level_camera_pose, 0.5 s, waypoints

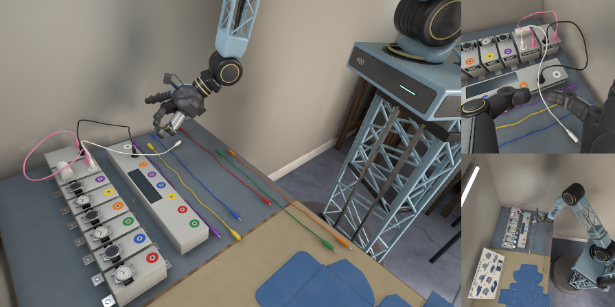R -186 463 699, -71 67 -22, -29 0 96, 22, tips 0 -24 158, 30 124 158, 0 22 160, -30 125 157. Base. Camera 612, 6 61 79, 100 -9 0
R453616425429567478471500596022t500500500i500500500m500500500r500500500 B500500500

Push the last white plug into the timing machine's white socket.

R482619451446582483471500596022t500499500i500501499r500501499
